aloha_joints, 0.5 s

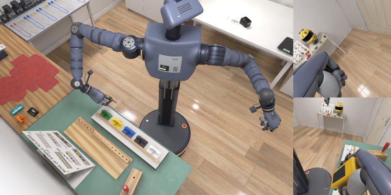R joints 71 107 -114 110 -38 59 100, 200 -383 298, -37 35 -86, 57 82 9, 34, tips 1 18 122, 21 65 125, 6 70 126, -13 70 123, -28 87 110. L joints -44 42 53 125 40 -75 35, 301 565 344, 0 0 -100, -75 -67 0, 0, tips 21 -44 80, 18 -47 124, 6 -44 74, -10 -40 66, -22 -38 60. Torso joints 939. Base. Camera 897 37 1444, -53 -12 -84, -17 98 -3
[-0.771, 0.732, 0.921, 2.179, 0.702, -1.310, 0.618, 0.00, 0.021, -0.044, 0.080, 0.018, -0.047, 0.124, 0.006, -0.044, 0.074, -0.010, -0.040, 0.066, -0.022, -0.038, 0.060, 1.246, 1.864, -1.996, 1.913, -0.660, 1.037, 1.747, 0.35, 0.001, 0.018, 0.122, 0.021, 0.065, 0.125, 0.006, 0.070, 0.126, -0.013, 0.070, 0.123, -0.028, 0.087, 0.110, 0.939, 0.000, 0.000, 0.000]

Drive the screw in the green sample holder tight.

[-0.770, 0.731, 0.917, 2.175, 0.700, -1.304, 0.617, 0.00, 0.022, -0.044, 0.080, 0.017, -0.049, 0.125, 0.006, -0.043, 0.074, -0.010, -0.040, 0.067, -0.023, -0.039, 0.060, 1.041, 2.095, -1.863, 2.180, -0.901, 0.533, 2.343, 0.20, 0.008, 0.060, 0.108, 0.020, 0.043, 0.116, 0.005, 0.054, 0.120, -0.012, 0.060, 0.120, -0.028, 0.087, 0.110, 0.941, 0.000, 0.000, 0.000]
